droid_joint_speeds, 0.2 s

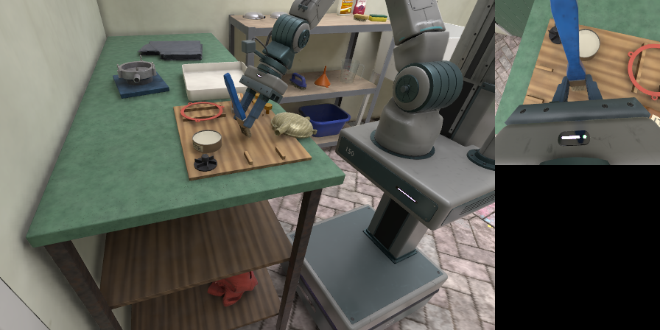R joints -84 -36 -100 134 -58 15 13, 481 -145 883, 57 13 -81, 22 -98 0, 31. Torso joints 413. Base. Camera 729 404 1195, -34 -72 -60, -91 41 3

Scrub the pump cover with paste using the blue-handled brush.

[0.46, 0.36, 0.33, 0.52, 0.03, -0.36, 0.16, 1.00, 0.000, 0.000, 0.000, 0.00]
